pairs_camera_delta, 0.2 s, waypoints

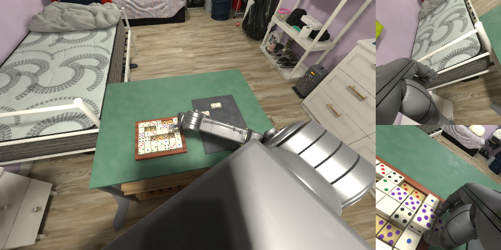R -41 4 743, -19 56 81, -17 -83 53, 14, tips 13 22 104, 13 59 105, 6 37 53, -9 36 47, -18 35 43. L -517 123 256, 0 55 84, 57 69 -45, 81, tips 13 10 103, 18 -89 104, 3 -90 105, -11 -90 102, -24 -88 86. Base. Head -35 57. Camera 1417, 0 -55 -84

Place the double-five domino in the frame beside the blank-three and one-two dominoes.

R: position x=-48 y=+32 z=-9 rotation rx=+0.0 ry=-0.2 rz=-0.5 grip=-14 thumb thumb_x=+1 thumb_y=+11 thumb_z=-3 index index_x=+1 index_y=-12 index_z=-3 middle middle_x=+0 middle_y=+0 middle_z=+0 ring ring_x=+0 ring_y=+0 ring_z=+0 little little_x=+0 little_y=+0 little_z=+0 | L: position x=+0 y=+0 z=+0 rotation rx=+0.1 ry=+0.1 rz=+0.0 | base forward=+0 left=+0 turn_left=+0.0
